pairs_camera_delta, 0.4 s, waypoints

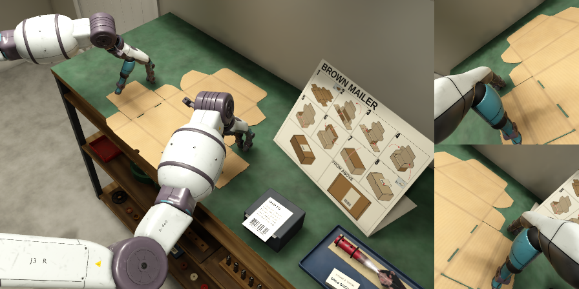R 30 26 1326, -13 78 61, 70 -36 61, 119, tips 21 -14 152, 30 130 154, 6 130 155. L -290 -214 1553, -14 77 62, -70 37 -61, 119, tips 22 14 152, 30 -130 154, 6 -130 154. Base. Camera 1866, -1 -68 -73

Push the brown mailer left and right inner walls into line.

R: position x=+0 y=+0 z=+0 thumb thumb_x=+0 thumb_y=+0 thumb_z=+0 index index_x=+0 index_y=+0 index_z=+0 | L: position x=+0 y=+5 z=+5 | base forward=+0 left=+0 turn_left=+0.0
